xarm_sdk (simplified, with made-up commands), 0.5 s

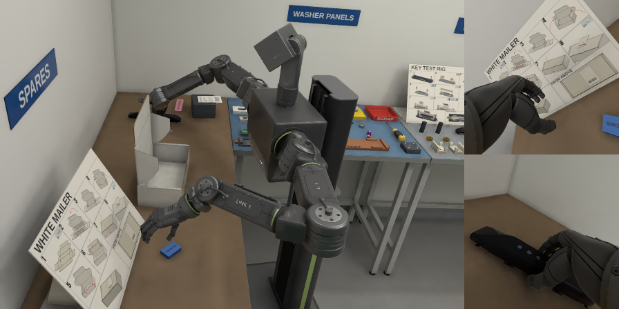R 414 -659 821, 17 -23 -96, -30 -94 17, 44, tips 13 10 105, 17 68 105, 3 66 105, -11 66 102, -23 66 92. L 474 295 938, 21 -2 -98, -98 7 -21, 45, tips 13 -11 104, 18 -68 105, 3 -68 106, -11 -68 102, -23 -71 91. Base. Camera 540 1155 1709, -24 -83 -51, -97 23 8
right.set_servo_cartesian([414.3, -659.1, 821.2, 170.1, -13.2, -15.2])
right.set_gripper_position(468)
right.move_thumb(12.8, 10.1, 104.7)
right.move_index(17.2, 68.2, 105.4)
right.move_middle(3.1, 66.0, 105.2)
right.move_ring(-10.5, 65.7, 102.3)
right.move_little(-23.0, 65.8, 91.8)
left.set_servo_cartesian([474.0, 294.9, 937.6, -168.0, -0.1, -93.8])
left.set_gripper_position(472)
left.move_thumb(12.5, -10.8, 104.4)
left.move_index(17.6, -68.2, 105.4)
left.move_middle(3.3, -68.1, 105.6)
left.move_ring(-10.9, -68.1, 102.2)
left.move_little(-22.8, -70.8, 91.3)
base.move(0.0, 0.0, 0.0)

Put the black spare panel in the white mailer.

right.set_servo_cartesian([414.4, -659.1, 821.1, 170.1, -13.2, -15.2])
right.set_gripper_position(263)
right.move_thumb(12.8, 16.0, 103.8)
right.move_index(17.8, 58.6, 105.0)
right.move_middle(3.1, 61.4, 105.3)
right.move_ring(-10.6, 61.8, 101.9)
right.move_little(-23.0, 66.0, 91.7)
left.set_servo_cartesian([474.1, 294.9, 937.5, -168.0, 0.0, -93.8])
left.set_gripper_position(478)
left.move_thumb(12.6, -11.0, 104.9)
left.move_middle(3.3, -67.9, 105.5)
left.move_ring(-10.8, -68.0, 102.0)
left.move_little(-22.8, -70.9, 91.3)
base.move(-0.1, 0.0, 0.0)
